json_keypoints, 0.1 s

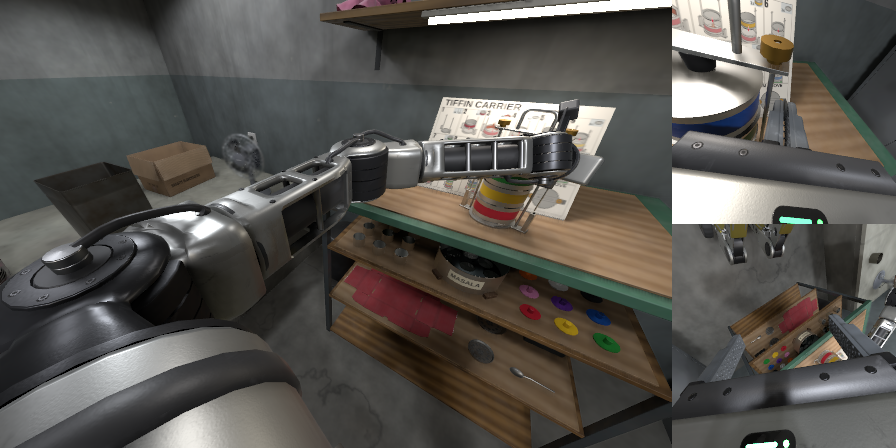R 222 -260 1142, 11 52 -85, -13 85 50, 110. L 765 90 1042, 95 -10 -30, -10 -99 1, 4. Base. Head 49 35. Camera 98 66 1222, 54 61 -58, 75 -66 0
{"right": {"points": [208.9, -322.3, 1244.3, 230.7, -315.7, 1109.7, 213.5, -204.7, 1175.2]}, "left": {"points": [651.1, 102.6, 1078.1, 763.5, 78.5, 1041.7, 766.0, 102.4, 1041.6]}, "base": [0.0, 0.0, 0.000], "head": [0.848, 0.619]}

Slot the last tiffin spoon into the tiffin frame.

{"right": {"points": [209.0, -322.4, 1244.2, 230.8, -315.8, 1109.6, 213.5, -204.8, 1175.1]}, "left": {"points": [653.6, 102.5, 1075.8, 766.6, 81.9, 1039.8, 768.3, 101.9, 1039.4]}, "base": [0.1, 0.0, 0.000], "head": [0.847, 0.619]}
